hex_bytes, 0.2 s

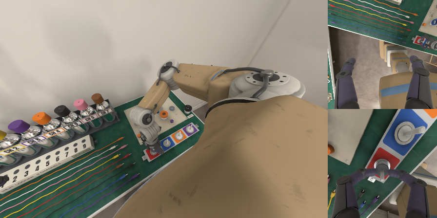R -56 633 216, 1 100 0, 88 -1 -48, 24, tips 0 -21 130, 0 20 131. L -329 218 -36, 0 100 0, 65 0 76, 126, tips 0 75 146, 0 -74 147. Base. Head -49 51. Camera 666, 0 77 63, 100 0 0

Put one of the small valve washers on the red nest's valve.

7FD8038A0800800800EE1800800800800800800800800800800800800000800800800800800800800800800800800
